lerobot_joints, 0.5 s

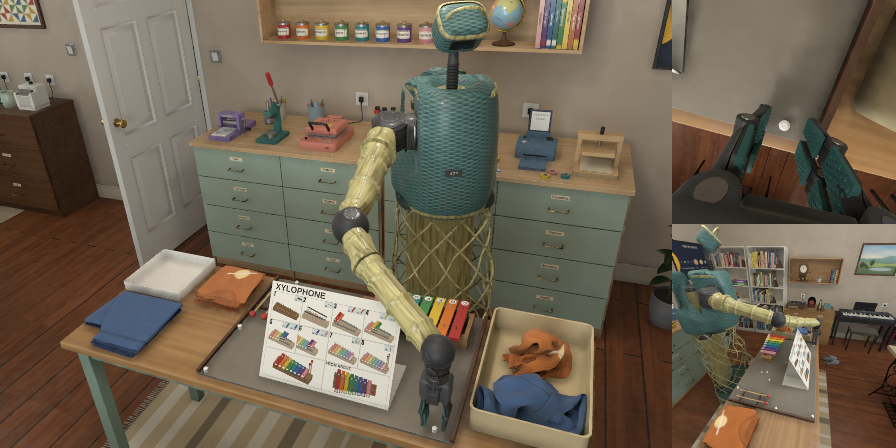R joints 75 19 83 52 87 73 53, 939 -125 60, 0 0 -100, 32 95 0, 41. Torso joints 784. Base. Camera 2045 -275 1266, -87 -7 -48, -6 100 -5
{"j1.pos": 75.5, "j2.pos": 18.7, "j3.pos": 83.0, "j4.pos": 51.5, "j5.pos": 86.9, "j6.pos": 73.0, "j7.pos": 52.8, "grip.pos": 37, "t1.pos": 783.7, "forward.pos": 0.0, "left.pos": 0.0, "turn_left.pos": 0.0}

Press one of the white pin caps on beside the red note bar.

{"j1.pos": 74.1, "j2.pos": 17.7, "j3.pos": 82.7, "j4.pos": 49.4, "j5.pos": 86.7, "j6.pos": 71.4, "j7.pos": 51.9, "grip.pos": 27, "t1.pos": 783.8, "forward.pos": 0.0, "left.pos": 0.0, "turn_left.pos": 0.0}
